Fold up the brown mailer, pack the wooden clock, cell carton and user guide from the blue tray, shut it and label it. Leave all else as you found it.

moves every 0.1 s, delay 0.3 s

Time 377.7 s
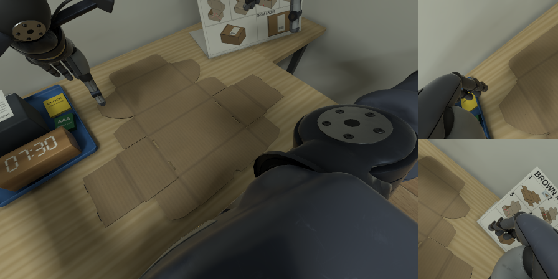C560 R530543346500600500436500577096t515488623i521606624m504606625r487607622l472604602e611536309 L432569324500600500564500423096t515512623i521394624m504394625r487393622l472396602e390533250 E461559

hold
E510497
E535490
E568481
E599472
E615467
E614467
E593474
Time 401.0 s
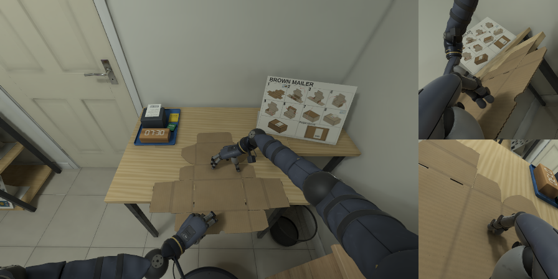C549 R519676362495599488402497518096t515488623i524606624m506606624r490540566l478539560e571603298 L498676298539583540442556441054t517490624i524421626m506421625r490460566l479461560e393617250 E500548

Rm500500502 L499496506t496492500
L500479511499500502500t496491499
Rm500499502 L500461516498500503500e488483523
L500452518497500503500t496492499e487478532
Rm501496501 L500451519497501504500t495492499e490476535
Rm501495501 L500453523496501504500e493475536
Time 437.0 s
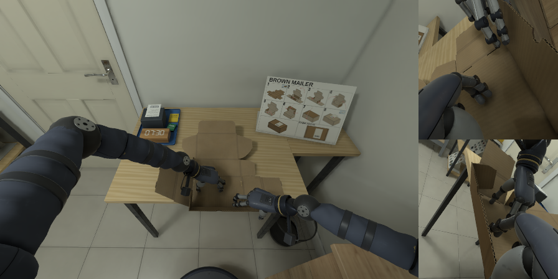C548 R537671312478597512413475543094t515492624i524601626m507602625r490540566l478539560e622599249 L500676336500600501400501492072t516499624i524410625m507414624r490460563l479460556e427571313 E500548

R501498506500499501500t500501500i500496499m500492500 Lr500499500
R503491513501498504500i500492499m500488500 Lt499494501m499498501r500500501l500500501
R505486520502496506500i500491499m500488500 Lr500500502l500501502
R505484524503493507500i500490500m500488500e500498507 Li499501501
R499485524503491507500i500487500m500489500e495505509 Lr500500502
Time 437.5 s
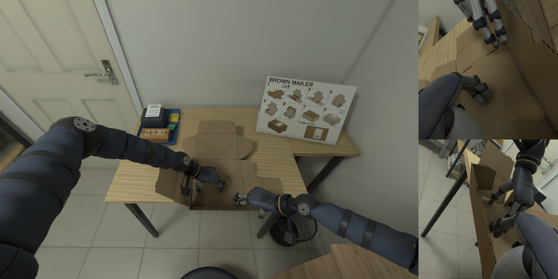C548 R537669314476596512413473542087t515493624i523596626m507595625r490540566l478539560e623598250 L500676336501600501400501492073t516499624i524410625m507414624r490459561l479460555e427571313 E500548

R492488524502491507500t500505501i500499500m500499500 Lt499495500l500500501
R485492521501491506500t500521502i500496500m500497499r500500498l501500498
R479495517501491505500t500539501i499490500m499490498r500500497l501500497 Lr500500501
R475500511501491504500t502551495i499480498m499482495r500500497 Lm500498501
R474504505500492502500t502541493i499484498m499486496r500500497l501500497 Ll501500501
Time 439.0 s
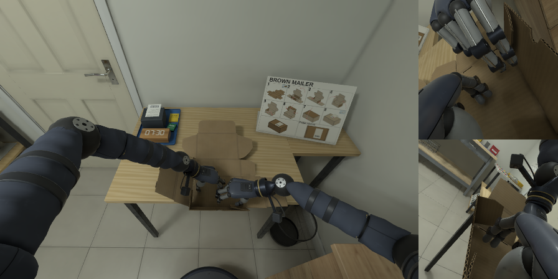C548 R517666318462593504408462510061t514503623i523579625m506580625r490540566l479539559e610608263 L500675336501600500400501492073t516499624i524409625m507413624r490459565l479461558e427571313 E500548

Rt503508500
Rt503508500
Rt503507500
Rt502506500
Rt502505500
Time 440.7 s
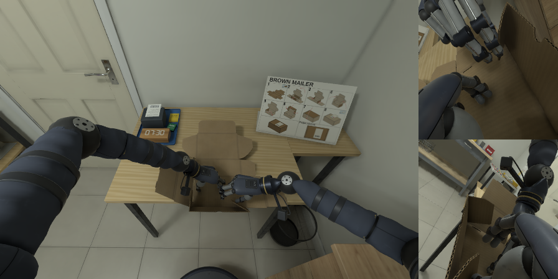C548 R524660321460591507410459513048t516516625i523579625m506580625r490540566l479539559e616604260 L500675336501600500400501492073t516499624i524409625m507413624r490459565l479461558e427571313 E500548

R495516470
R481514478499499500500e498504495
R479506496e494505507
R486497513
R494492521
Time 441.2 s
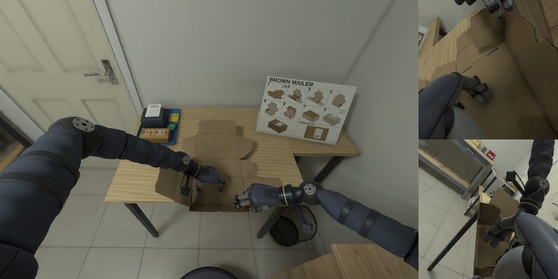C548 R532660308460591506409459511050t515514625i523579625m506580625r490540566l479539559e621600250 L500675336501600501400501492073t516499624i524409625m507413624r490459565l479461558e426571313 E500548

R498492522
R501494522
R501496522
R500498515
R502497507t499500499
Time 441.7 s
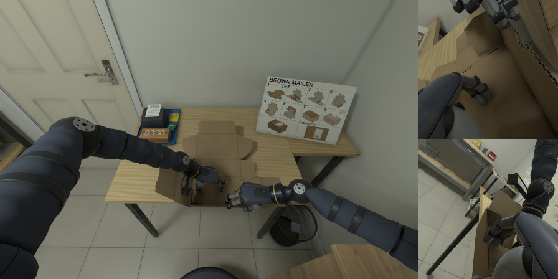C548 R525658312460591505409459510050t516514625i523579625m506580625r490540566l479539559e618602257 L500676336501600500400501492073t516499624i524409625m507413624r490459565l479461558e427571313 E500548

R509483503500502502500
R519468504501504505500
R530475515502507509500t498500500
R538492528502511512500t499500500
R539503538502513513500
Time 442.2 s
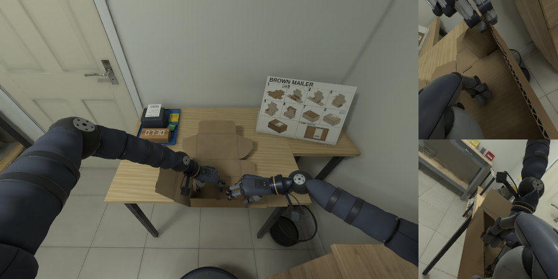C548 R528652316458590506410457512050t516514624i523579625m506580625r490540566l479539559e621599255 L500676336501600500400501492073t516499624i524409625m507413624r490459565l479461558e427571313 E500548

R536508544502512512500e490515497
R527513549502511508500e484517511
R519517553501510503500e480517522
R513520555500509501500e476516529
R511521555500508500500
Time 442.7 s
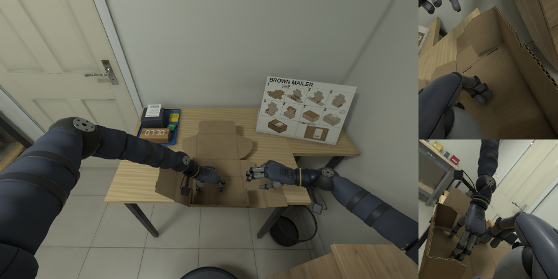C548 R546648333443580520425439526050t514514624i523579625m506580625r490540566l479539559e618604252 L500676336501600501400501492073t516499624i524409625m507413624r490459565l479461558e427571313 E500548

R510522555500508499500
R510524552500508499500
R507532538499506499500
R503539522499504499500
R497533510
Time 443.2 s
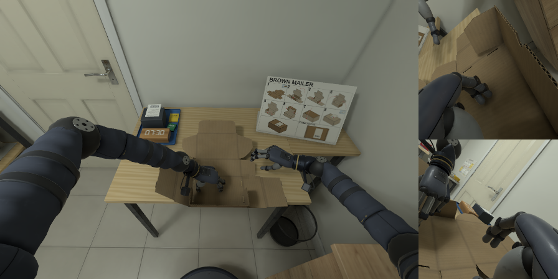C548 R553657361445578529431438536050t514514624i523579625m506580625r490540566l479539559e603611270 L500675336501600501400501492073t516499624i524409625m507413624r490459565l479461558e427571313 E500548

R491521505
R486510503
R484505503
R490503502
R496502502t501500500
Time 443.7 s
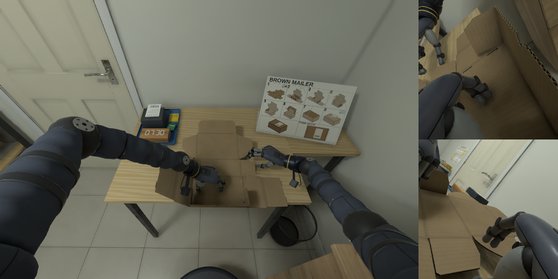C548 R552671368447578532432438540050t514514624i523579625m506580625r490540566l479539559e592613278 L500675336501600500400501492073t516499624i524409625m507413624r490459565l479461558e427571313 E500548

Rt502500501
R500503503
Rt502501501
hold
R498501502
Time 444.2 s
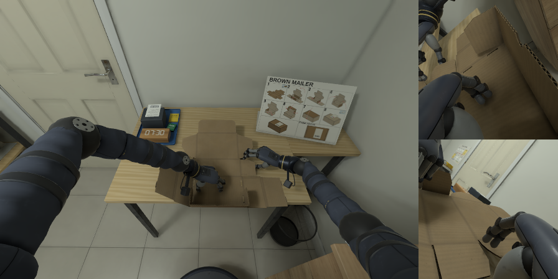C548 R548671368447579532432438540050t514514624i523579625m506580625r490540566l479539559e591614277 L500675336501600500400501492073t516499624i524409625m507413624r490459565l479461558e427571313 E500548

R492493498e512499491
R487484492t502501500
R485481486498500498500
R482484481497499496500
R478488481497499495500t503502500
R475492484496498495500t502502500
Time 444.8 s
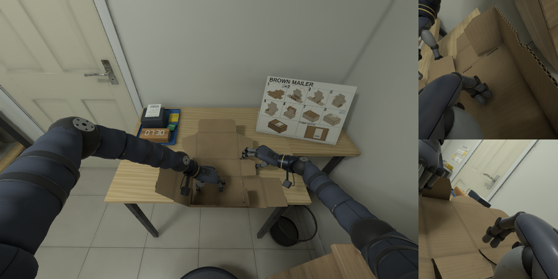C548 R544666365448579531432439540051t514513625i523579625m506580625r490540566l479539559e595614273 L500675336501600500400501492073t516499624i524409625m507413624r490459565l479461558e426571313 E500548

R471497491496497494500
R469502498496496493500
R469509504496496493500e491492524
R471514509496496493500
R474520511496497493500t502502499
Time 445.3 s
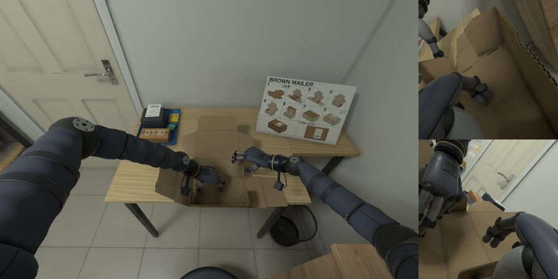C548 R530661356457587524423451540050t515514625i523579625m506580625r490540566l479539559e604609271 L500675336501600500400501492073t516499624i524409625m507413624r490459565l479461558e426571313 E500548

R479523509496497494500
R489517506497498496500
R497508505
R501503503
Rt499500501
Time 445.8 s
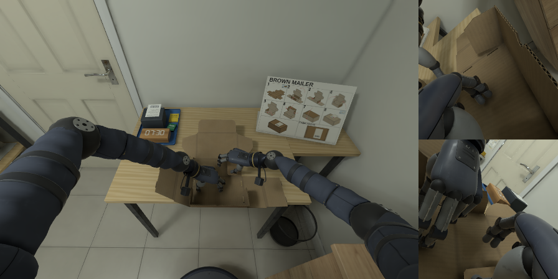C548 R518669359465592516416462538049t516515624i523579625m506580625r490540566l479539559e596608281 L500676336501600500400501492073t516499624i524409625m507413624r490459565l479461558e427571313 E500548

Rt499499501
hold
Rt499498500
Rt498498500
hold
Rt498498500
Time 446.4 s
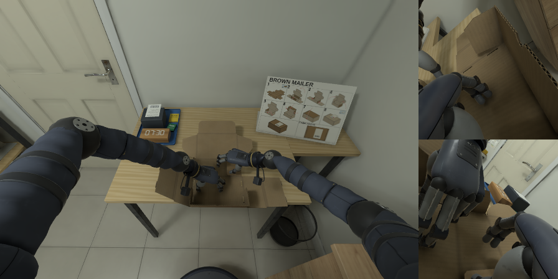C548 R518670359466593516416462538048t516516624i523579625m506580625r490540566l479539559e594608282 L500676336501600501400501492073t516499624i524409625m507413624r490459565l479461558e427571313 E500548

Rt498497500
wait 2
Re503494505
R500503503t498497500e506488510
Re506485511
Re504486511
Re503486510
Re503488509
Rt500498500
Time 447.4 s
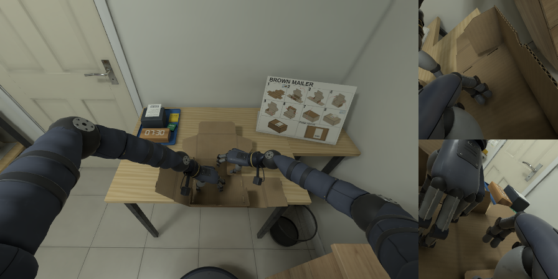C548 R518669359466593516416463538050t514514624i523579625m506580625r490540566l479539559e597602286 L500675336501600500400501492073t516499624i524409625m507413624r490459565l479461558e427571313 E500548

hold
R500503503
hold
Rt500500501
R501500502500500501500
R507484501501503504500e515493493
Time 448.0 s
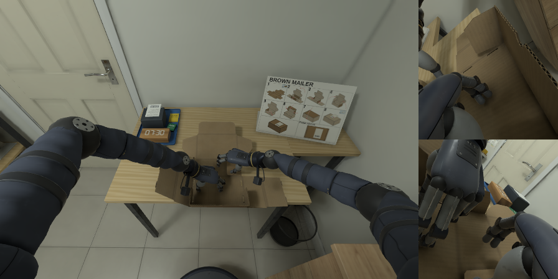C548 R518669359466593516416463538051t514513624i523579625m506580625r490540566l479539559e598599289 L500675336501600501400501492073t516499624i524409625m507413624r490459565l479461558e427571313 E500548

R514466500503505507500t501500500e528488486
R524459497504505508500e535486479
R530464491503503507500t501501499
R536479485501497506500
R540494479500490504500
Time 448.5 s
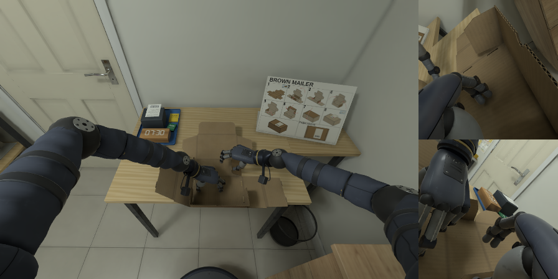C548 R524657357460589522421454541051t515513625i523579625m506580625r490540566l479539559e608595283 L500675336501600500400501492073t516499624i524409625m507413624r490459565l479461558e427570313 E500548

R542506474500486502500
R542511473500485501500
R542514473500484501500
R542514473499484501500
R541514473499484502500
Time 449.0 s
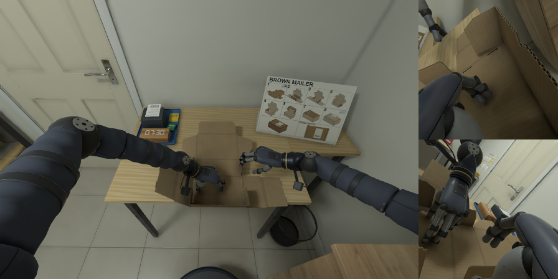C548 R544652344452586516418449527050t515514624i523579625m506580625r490540566l479539559e619593269 L500675336501600500400501492073t516499624i524409625m507413624r490459565l479461558e427571313 E500548

R541514473499484501500
R541514472499484501500
R540515473499484501500
R536523477499486501500
R528533481499488500500e487511511
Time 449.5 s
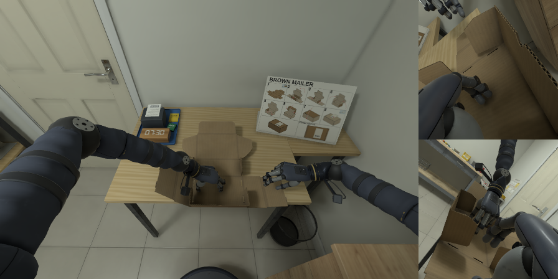C548 R566658327447585502415447503050t515514624i523579625m506580625r490540566l479539559e622593263 L500675336501600500400501492073t516499624i524409625m507413624r490459565l479461558e427570313 E500548

R513540489499492500500e480517515
R498540498e476521516
R484528502
R479511503
R486503503
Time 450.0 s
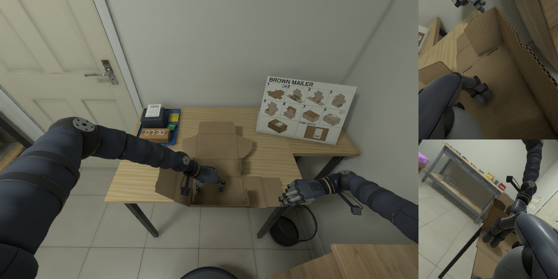C548 R576674318446584493417446488050t515514624i523579625m506580625r490540566l479539559e614600268 L500675336501600500400501492073t516499624i524409625m507413624r490459565l479461558e426571313 E500548

R495502503
hold
Rt500502500
R498499504
R495484509500501500500t499503500
R490468516500502500500
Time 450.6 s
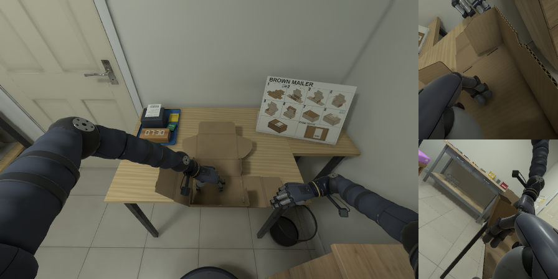C548 R570677318447585493416447488052t515512624i523579625m506580625r490540566l479539559e613602268 L500675336501600500400501492073t516499624i524409625m507413624r490459565l479461558e426571313 E500548

R489462522499504499500t499504500
R488463526499507499500e513482500
R485464526500508498500e513481499
R480465522500508498500e512482497
R475466515500509497500
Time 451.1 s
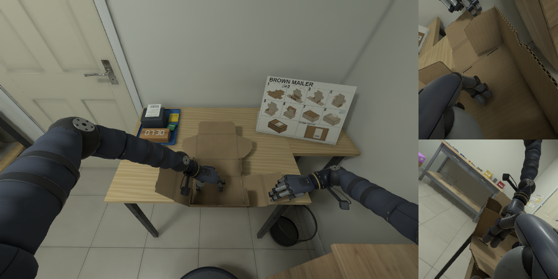C548 R567663324448585495415448492049t515515624i523579625m506580625r490540566l479539559e619595267 L500675336501600501400501492073t516499624i524409625m507413624r490459565l479461558e427571313 E500548

R470468509500509497500t499501500
R464472505500506497500
R460477504499502497500
R457483504499500497500
R455488504499500497500e492497518
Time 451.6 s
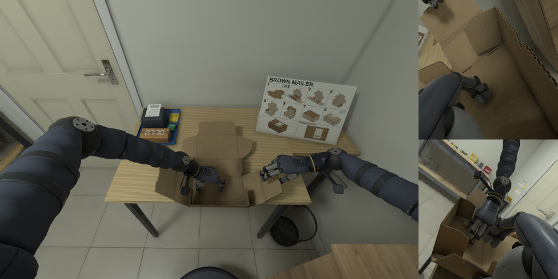C548 R555646332452588503412452505049t515515624i523579625m506580625r490540566l479539559e624587265 L500675336501600500400501492073t516499624i524409625m507413624r490459565l479461558e427571313 E500548

R454494504500500497500
R457498504500500497500
R473501503
R491501503t500501501
R500502503
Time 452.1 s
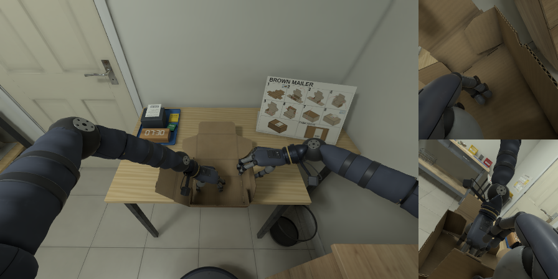C548 R533637332458591503410458506049t514515624i523579625m506580625r490540566l479539559e621586273 L500676336501600500400501492073t516499624i524409625m507413624r490459565l479461558e427571313 E500548

R501502506
R501503524499500497500
R502504543499500493500
R502504552499500492500t500500499e476495533
R503506552499500492500e473493534
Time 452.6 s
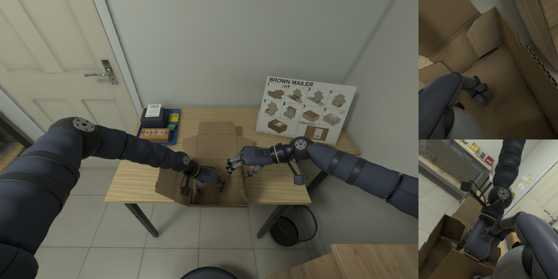C548 R525637332459591503409459506049t514515625i523579625m506580625r490540566l479539559e618587276 L500676336501600501400501492072t516499624i524409625m507413624r490459565l479461558e426571313 E500548

R508514546498499492500
R513525538497498491500
R518535530496497491500
R519537524496497492500
R512525515497498495500
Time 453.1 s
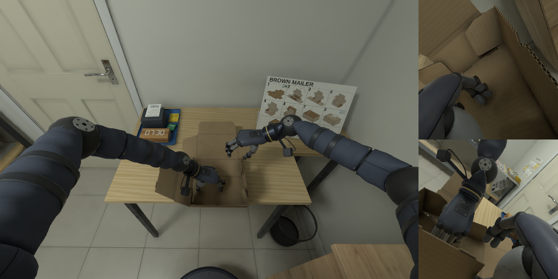C548 R529641357473596500404473506049t515515624i523579625m506580625r490540566l479539559e602586294 L500675336501600501400501492073t516499624i524409625m507413624r490459565l479461558e427571313 E500548

R505510507
hold
hold
hold
hold
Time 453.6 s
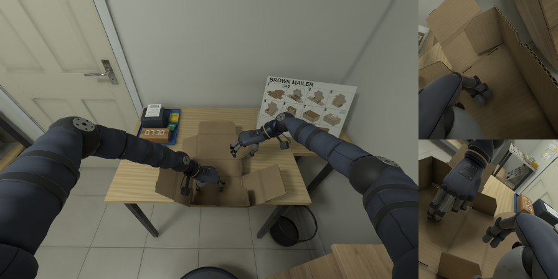C548 R535652364482598494402482504049t515515624i523579625m506580625r490540566l479539559e593588299 L500675336501600500400501492073t516499624i524409625m507413624r490459565l479461558e427571313 E500548

R500503504
hold
hold
hold
R500508503t500505500i500495500m500495500
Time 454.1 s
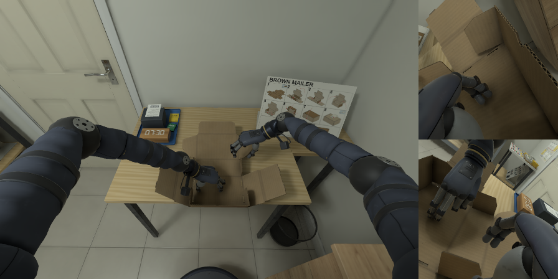C548 R535653364482598495402482504049t515515624i523579625m506580625r490540566l479539559e593588299 L500675336501600500400501492073t516499624i524409625m507413624r490459565l479461558e427571313 E500548

R501514502
R501517502t500505500m500495500
R500516502t500504500i500496500m500495500
R500516502500500500500t500504500i500496500m500495500
R500516502t500504500i500496500m500495500
R501516502t500504500i500496500m500495500
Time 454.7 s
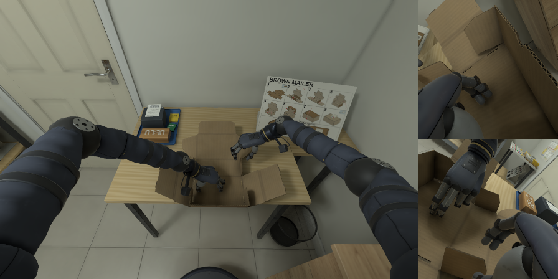C548 R535658364482598495402482504038t515520624i523573625m506573625r490540566l479539559e590590299 L500675336501600500400501492073t516499624i524409625m507413624r490459565l479461558e427571313 E500548

R500515502t500504500i500496500m500495500
R500510502500501500500t500504500i500496500m500495500
Rt500504500i500496500m500495500
R501503503t500505500i500496500m500495500
Rt500505500i500496500m500495500
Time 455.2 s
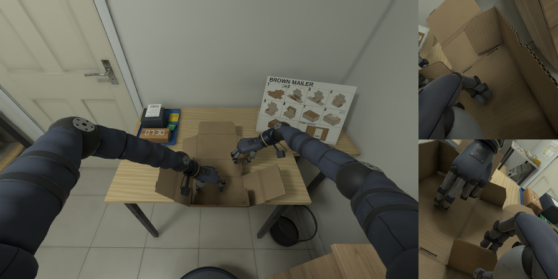C548 R535664363482598495402482504025t515526624i523567625m506565625r490540566l479539559e587593299 L500675336501600500400501492073t516499624i524409625m507413624r490459565l479461558e427571313 E500548

Rt500505500i500496500m500495500
Rt500505500i500496500m500495500
Rt500505500i500496500m500495500
Rt500505500i500496500m500495500
Rt500505500i500496500m500495500
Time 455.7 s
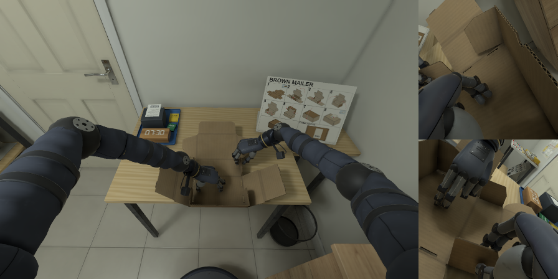C548 R535664363482598496402482504011t515533625i523561625m506558625r490540566l479539559e588593299 L500675336501600500400501492073t516499624i524409625m507413624r490459565l479461558e427571313 E500548

Rt500505500i500495500m500496500
Rt500500499i500495500m500499500
Rt500500499i500495500
R500502502500500500500t501511497i499497499m500494497
R500498495503500500500t502525491i498493496m499489494r500500498l500500498e519496492
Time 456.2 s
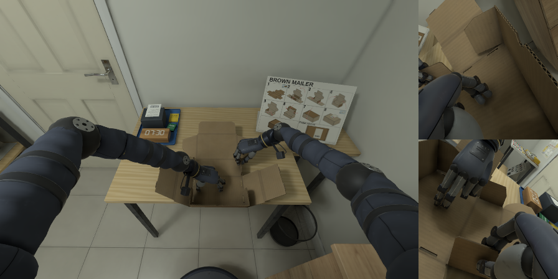C548 R535664363482598496402482504001t515537625i524555625m506553626r490540566l479539559e588593299 L500675336501600501400501492072t516499624i524409625m507413624r490459565l479461558e427571313 E500548

R501495487507501500500t504536483i497488493m498484491r500500497e535495483
R501494481509502500500t505535482i497485493m498483490r500500497l501500497
R500496479509502500500m498482489r500500497
R499499479509501500500i496485493r500500497l501501498
R498502478508501500500i495486493m499483490r500500497l500500498
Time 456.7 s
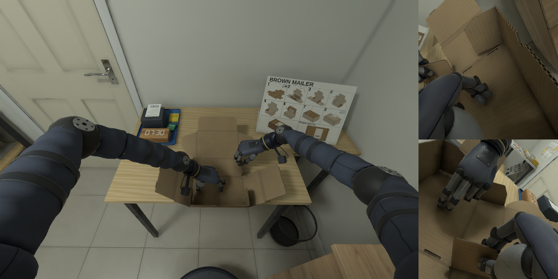C548 R536662358483598505402483504000t515540624i524553625m507552626r490540563l479539557e599592293 L500675336501600500400501492072t516499624i524409625m507413624r490459565l479461558e427571313 E500548

R498505477507501500500t507535482r500500497l500500498
R499508477507501500500
R499512477508501500500r500501497l500501498
R499514479507501500500
R499511486503501500500t510535482l500501498e507500491
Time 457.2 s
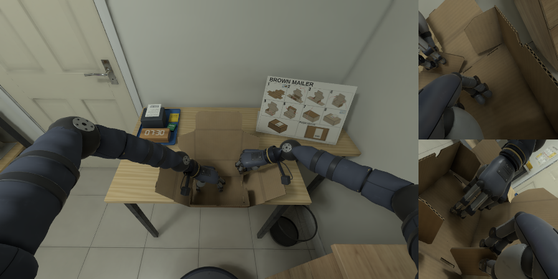C548 R536661349484596522402483504000t512540624i526552625m505552625r490540560l479539554e610591283 L500675335501600500400501492073t516499624i524409625m507413624r490459565l479461558e427571313 E500548

Re502499498
R499505499i494486492r499501499l500501499
hold
R499505499t511535481i495485492r500502499l500501499
hold
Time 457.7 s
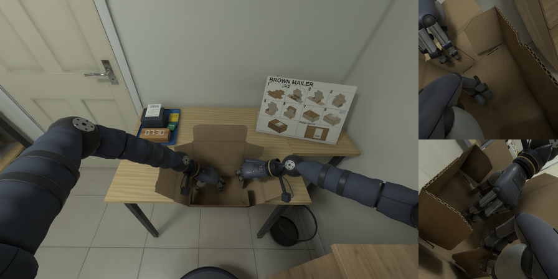C548 R535664343485593533402483504000t512540624i524552625m505552625r490541557l478541552e616591276 L500675335501600500400501492073t516499624i524409625m507413624r490459565l479461558e427571313 E500548

Rt512535481i500486493 L497514499
L497510499
L497505499
L497498499
Ri493485493r499501500 L498479500i500502500
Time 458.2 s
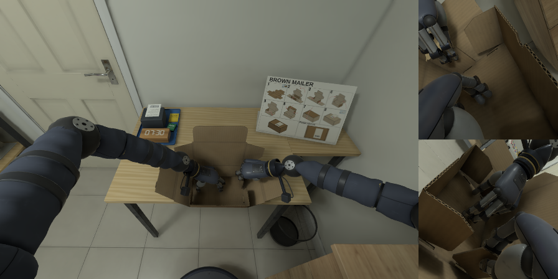C549 R535664342485593532402482504000t513540624i525552624m505552625r490543556l478542551e616591276 L500675335501600500400501492072t516498624i524409625m507413624r490459565l479461558e426570313 E500548

L499457500t500500501m500499500r500500501l500500502
L495448499500500497500t500501500
Rt511536481i492485492m499484491 L490452496500501493500t500501500l500500501
L483465493500501487500
L477478492500502483500
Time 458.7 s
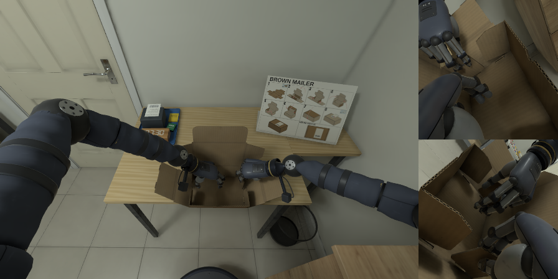C549 R535664342485594532402482505000t514540624i527550624m506552625r490543556l478542551e615590275 L498660334502600501400502492070t515495625i524410626m506411625r490459566l479461560e422556313 E500548

Ri498485493 L473487492500502481500
L473490492501501481500
L474492491501501481500
Rt512535481i502486494 L476493492501501482500
L483497496501501488500
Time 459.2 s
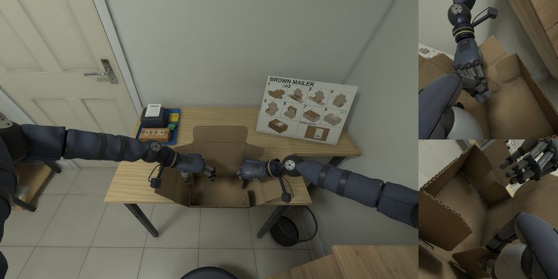C549 R535664341485594532402483504000t513540624i517552624m506552625r490543556l478542551e616590275 L489647330531595502405531495070t515496624i524410626m506410625r490459566l479461560e394567297 E500548

L493500499
hold
Ri501485492
hold
hold
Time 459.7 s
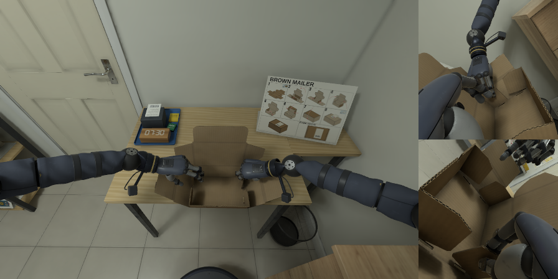C549 R535664341485594532402482504000t514541624i519553625m506552625r490543556l478542551e616591275 L482645328547588503412547497070t515496624i524410626m506410625r490459566l479461560e384577285 E500548

hold
L500500499
hold
hold
hold
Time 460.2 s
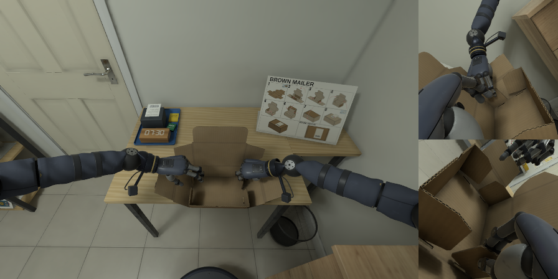C549 R535664342485594532402482504000t515540624i522553624m506552625r490543556l478542551e616590275 L482645328547588502412547497070t515496624i524410626m506410625r490459566l479461560e384577285 E500548

Lt505498501i500497499
Lt529482500i501485497m500489501r500501507l500501501
Lt551456488i502467488m499469498r498493532l499500516
Lt550434469i502458479m499454490r493453553l493479540
Lt520425455i502464477m498455481r491408533l482436536
Lt491440460m499468480r493409502l480421509
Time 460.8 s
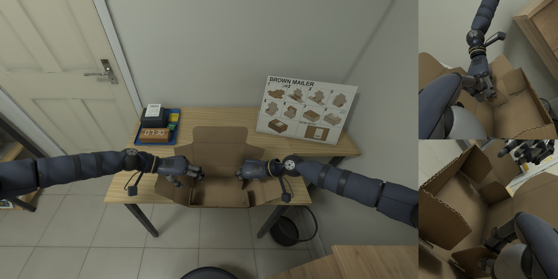C549 R535664342485594532402482504000t515540624i523553624m506552625r490543556l478542551e616591275 L482645328547588502412547497068t545479624i525394622m506397626r490461577l479462564e384577285 E500548

Lt482464475i501491491m499484487r499445482l486442489
Lt488486490m500493493l497477487
Lt493496499i500498498r501492492l501493494
L503505499504500499500r500494493l501495495
L509513497512500498500
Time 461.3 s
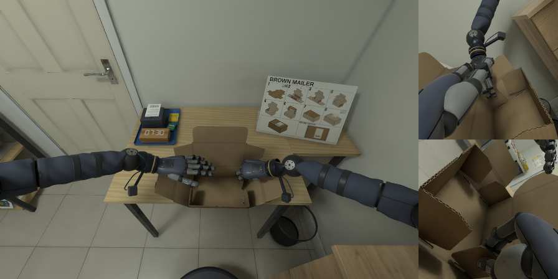C549 R535664342485594532402482504000t515540624i523553624m506552625r490543556l478542551e616591275 L482645328547588502412547497029t559397573i527358598m505348604r482361604l459382590e384577285 E500548

L513519495517500498500r500498498
L514521494519501498500t501500500
L507523497517501498500
L494528502512500499500
L484530506506500499500
